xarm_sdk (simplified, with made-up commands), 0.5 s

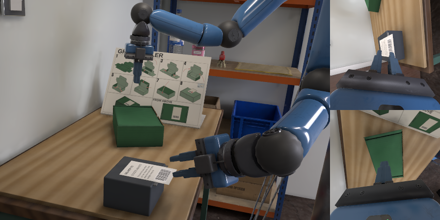R 625 -49 205, 3 2 -100, -95 -32 -3, 0. L 434 445 131, 74 -51 -45, -30 35 -89, 21. Base. Camera 418 1073 437, 8 -95 -28, -99 -11 7
right.set_servo_cartesian([625.5, -49.5, 204.9, -178.1, 0.5, -71.6])
right.set_gripper_position(0)
left.set_servo_cartesian([433.8, 444.6, 130.6, -116.8, 6.2, -127.8])
left.set_gripper_position(193)
base.move(0.0, 0.0, 0.0)

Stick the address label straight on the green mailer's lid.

right.set_servo_cartesian([625.5, -49.4, 204.9, -178.1, 0.5, -71.6])
left.set_servo_cartesian([413.5, 467.2, 121.6, -114.9, 0.1, -129.0])
base.move(0.2, 0.0, 0.0)
